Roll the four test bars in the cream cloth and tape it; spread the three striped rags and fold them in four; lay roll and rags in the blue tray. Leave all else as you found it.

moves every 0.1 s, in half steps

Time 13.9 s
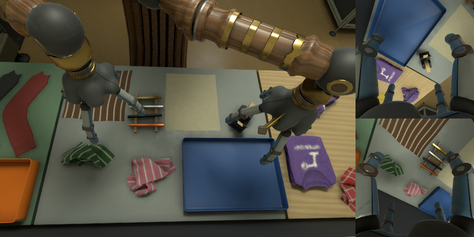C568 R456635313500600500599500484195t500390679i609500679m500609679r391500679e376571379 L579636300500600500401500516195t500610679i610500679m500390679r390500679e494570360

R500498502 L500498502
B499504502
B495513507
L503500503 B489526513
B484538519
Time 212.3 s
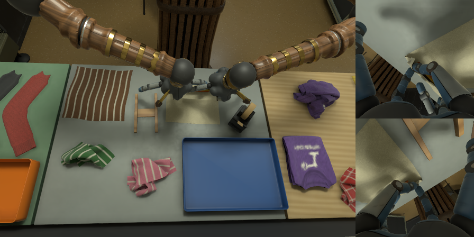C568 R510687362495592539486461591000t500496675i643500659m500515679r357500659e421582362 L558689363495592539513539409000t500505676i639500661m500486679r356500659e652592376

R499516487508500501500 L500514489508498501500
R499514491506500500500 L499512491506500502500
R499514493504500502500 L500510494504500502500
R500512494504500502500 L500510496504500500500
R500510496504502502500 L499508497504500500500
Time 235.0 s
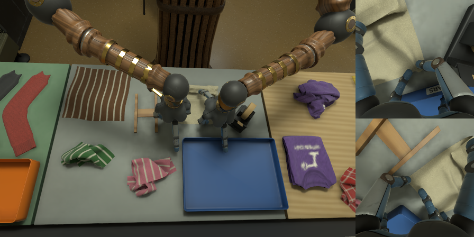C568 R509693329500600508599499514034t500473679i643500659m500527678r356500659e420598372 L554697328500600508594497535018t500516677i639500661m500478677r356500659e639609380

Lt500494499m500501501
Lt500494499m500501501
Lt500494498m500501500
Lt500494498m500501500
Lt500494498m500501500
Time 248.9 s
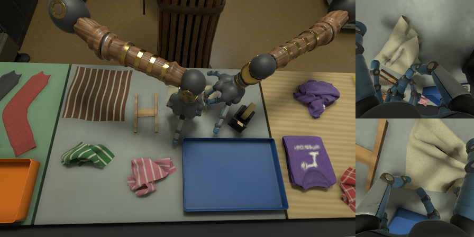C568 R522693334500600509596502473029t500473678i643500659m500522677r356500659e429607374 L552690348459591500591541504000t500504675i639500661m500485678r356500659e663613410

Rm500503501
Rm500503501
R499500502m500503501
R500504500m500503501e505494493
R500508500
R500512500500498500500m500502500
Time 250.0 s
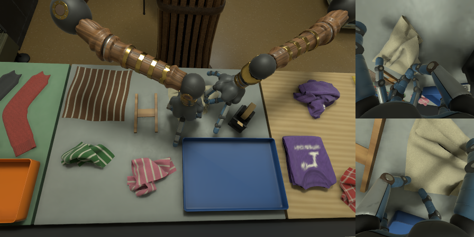C568 R522697334500600509597502475034t500473678i643500659m501527678r356500659e430607374 L552690348460591500591540504000t500504675i639500661m500485678r356500659e663613410

hold
Rt500503500m499498500
Rm499496498
Rt500503500m500496498
Rt500503500m500496498
Rt500503500m500497499
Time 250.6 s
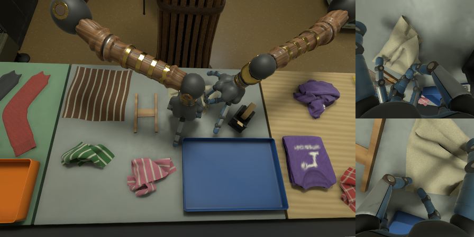C568 R522697334500600509597502475025t500478678i643500659m500522676r356500659e430607374 L552690348460591500591540504000t500504675i639500661m500485678r356500659e663613410

Rt500503500m500497499
Rt500503500m500497499
Rt500503500m500497499
Rt500503500m500497499
Rt500503500m500497499
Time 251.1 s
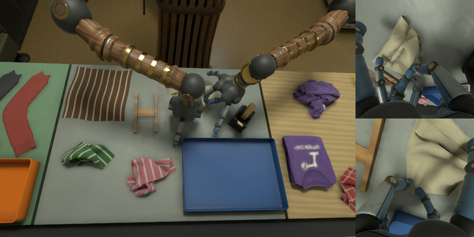C568 R522697334500600509597502475016t500482678i643500659m500518675r356500659e430607374 L552690348460591500591540504000t500504675i639500661m500485678r356500659e663613410

Rt500503500m500497499
Rt500504499m500497499
Rt500505499m500497499
Rt500505498m500497499
Rt500505498m500497499
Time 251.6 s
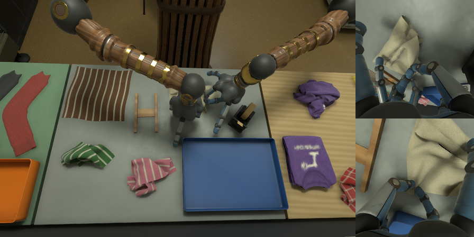C568 R522697334500600509597502475005t500489677i643500659m500513673r356500659e430607374 L552690348460591500591540504000t500504675i639500661m500485678r356500659e663613410

Rt500506497m500497499
Rt500506497m500497498
Rt500506497m500497498
Rt500506497
Rm500497499
Rt500506496
R497494503498498499500t500507496 L499496497501500498500
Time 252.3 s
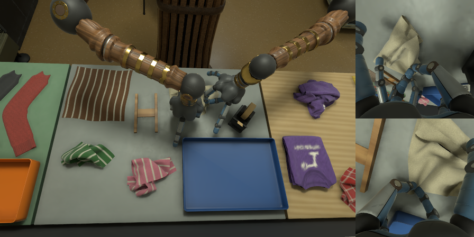C568 R522697334500600509597502475000t500494675i643500659m500513673r356500659e430607374 L552690348460591500591540504000t500504675i639500661m500485678r356500659e663613410

R496488505498496499500 L500494494502498496500
R495480507498496499500 L501490492502494494500
R493476506498496499500t500507495 L500488489501494492500
R491474507497496501500 L499486491501494492500
R492474510497494501500 L500486494503494493500
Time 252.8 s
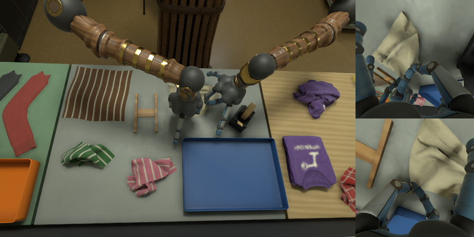C568 R521692335500600507598501478000t500495675i643500659m500513673r356500659e427606374 L553688345465594500593535509000t500504675i639500661m500485678r356500659e662612406

R491474511497492497500 L501486498503494493500
R489474511498490495500 L501484503501494492500
R487476516499488493500 L500482504501492492500
R485476520499488493500 L500480506501492492500
R483476521498490495500 L501480509501494492500
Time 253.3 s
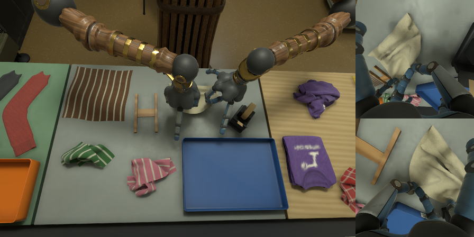C568 R517685339505600505599496489000t500495675i643500659m500513673r356500659e420604377 L553683345472596499595528517000t500504675i639500661m500485678r356500659e660611403

R484476524498490495500 L501480509501494492500
R487478525498490495500 L498480510501494492500e494490478
R489480526498490495500e472488510 L500482511501494492500
R491482527498488495500 L499482513503494493500
R492482529498488495500 L499482519503496493500
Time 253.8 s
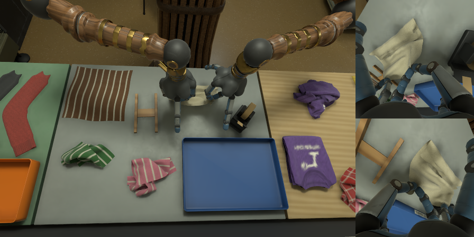C568 R515680345510600502600490499000t500495675i643500659m500513674r356500659e412601381 L554678348479598500595521523000t500504675i639500661m500485678r356500659e660609399

R493482534498490495500 L499484528501496492500
R494482536495490496500 L499484534500494494500
R494484534495490496500 L498484536500494494500
R496486535497490497500 L499484534501496492500
R497488529499492497500 L499488530502498494500
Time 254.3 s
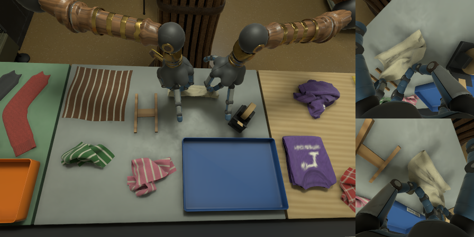C568 R513675354513599500599487509000t500495675i643500659m500513674r356500659e405600386 L554674356485599499595514527000t500504675i639500661m500485678r356500659e659609399

R497492523499494497500 L499492523502498496500
R499494513 L500496515
hold
L499498502
L499498502
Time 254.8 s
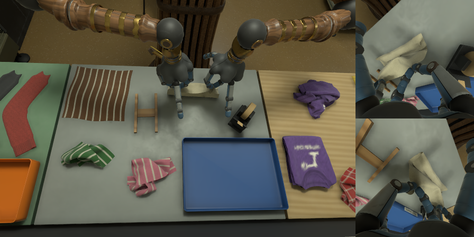C568 R513675356514599500598486511000t500495674i643500659m500513674r356500659e404599387 L554673359486599500595513528000t500504675i639500661m500485678r356500659e659609399

hold
hold
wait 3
R500496511 L501496509
R501494518 L499492517
R501492524 L501488524
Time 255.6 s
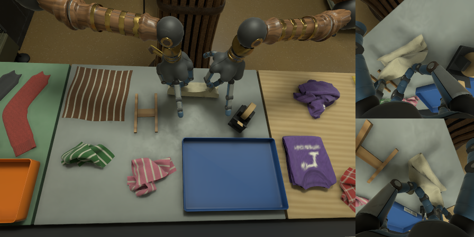C568 R513674358514599500598486511000t500495675i643500659m500513674r356500659e403600387 L554673360486599500595513528000t500504675i639500661m500485678r356500659e659609399

R500492530 L499488530
R501492533 L500490532
R501492535 L499490534
R500494532 L501492533
R501498533 L499496534
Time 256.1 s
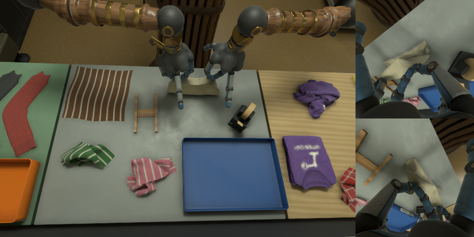C568 R513672366514599499598486511000t500495675i643500659m500513674r356500659e402600390 L554670368486599499595513528000t500504675i639500661m500485678r356500659e661610402

R501502533 L500500532
R500502530 L500504532
R500506530 L500508532503500499500
R500510530 L500510532
R501514529 L500514532
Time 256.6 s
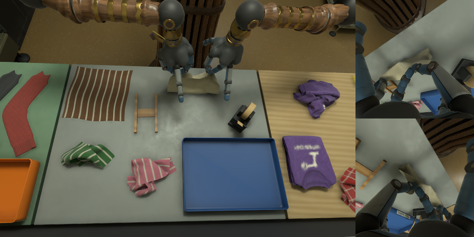C568 R514673373514599499598486511000t500495675i643500659m500513674r356500659e401602392 L553671376487599500595513528000t500504675i639500661m500485678r356500659e662611405

R501516529 L500518530
R500516526 L499518528
R499514523 L500518526
R500516522 L501520524
R500520520 L500522522
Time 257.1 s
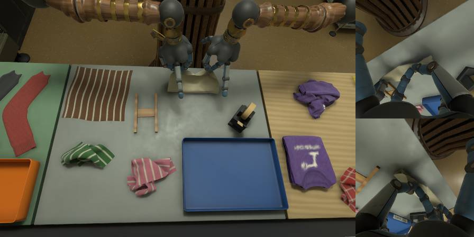C568 R514678380514599500598486511000t500495675i643500659m500513674r356500659e401604395 L553677384487599500595513528000t500504675i639500661m500485678r356500659e663612409

R500524520 L500526522
R501524518 L500530522
R500524515 L500530520
R500524515 L502528516
R501520513 L502522512
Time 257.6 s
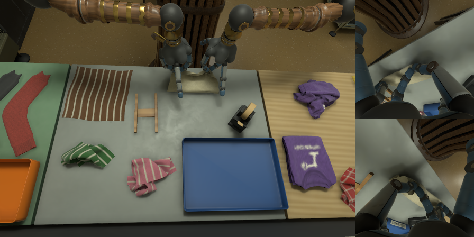C568 R514685385514599500598486511000t500495675i643500659m500513674r356500659e401607398 L554685389487599500595513528000t500504675i639500661m500485678r356500659e664613412

R501514509 L498516510
L500508506
hold
hold
hold
hold
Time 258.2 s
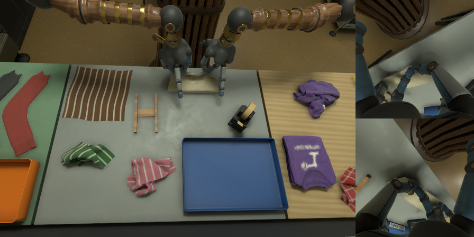C568 R514687386514599500598486511000t500495675i643500659m500513674r356500659e401607398 L553687390487599500595513528000t500504675i639500661m500485678r356500659e664613412

R500504504496500500500 L500504504496500500500
R499508508492500499500 L499508508491500501500
R498512510489500500500 L500512511487500499500
R496514509487500501500 L501516513485500500500
R498514510485500500500 L502518512485500500500
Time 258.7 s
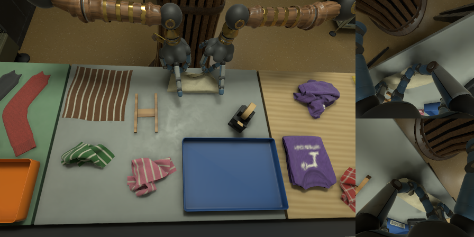C568 R513690387514599491598487512000t500495675i643500659m500513674r357500659e401608400 L554691391487599490595515526000t500504675i639500661m500485678r356500659e665614414

R497514512485500500500 L502516512487500501500
R498512510487500499500 L500512511489500500500
R500508506492500499500 L501508509491500501500
R500504504496500500500
hold
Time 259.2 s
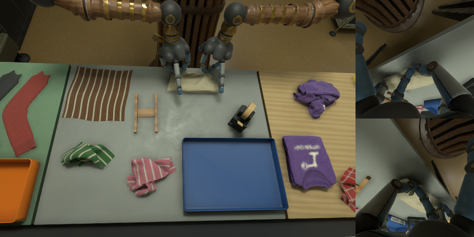C568 R513693388514597482598488513000t500495674i643500659m500514674r357500659e400609403 L554693393486598483595518525000t500504675i639500661m500485678r356500659e666614417

hold
L499500502
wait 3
Lt500505500m500497500
hold
Lt500505501
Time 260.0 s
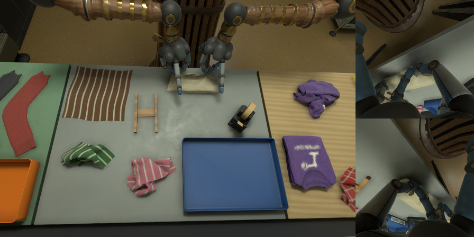C568 R513693388514597482598488513000t500495674i643500659m500514674r357500659e400610402 L554693393486598483595518525004t500508675i639500661m500484677r356500659e666614417

Lt500506501m500496501
L501498503498500499500t500506501m500495501
Lt500507502
L499500502t500508503
Lt500507502
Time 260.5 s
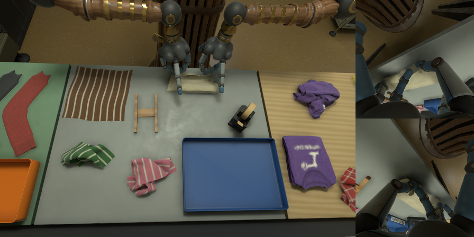C568 R513693388514597482598488513000t500495674i643500659m500514674r357500659e400610402 L554693393486598482595518525019t500517677i639500661m500478679r356500659e666614417

hold
hold
hold
Rt500497500m500504502
hold
hold
